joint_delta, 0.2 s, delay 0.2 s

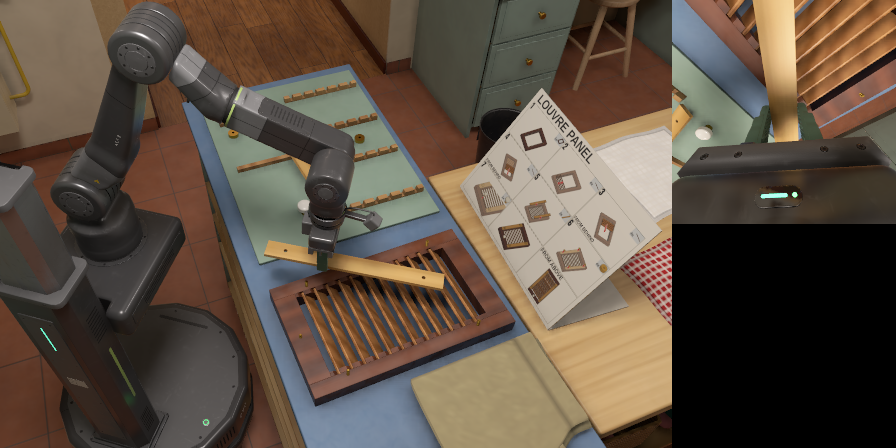R joints 85 37 76 0 70 0, 37 -526 995, 0 5 -100, -100 -7 0, 35. Torso joints 451. Base. Camera -695 -747 2001, 62 17 -76, 27 -96 0

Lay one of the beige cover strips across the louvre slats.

R566598329486569278465 B500500500
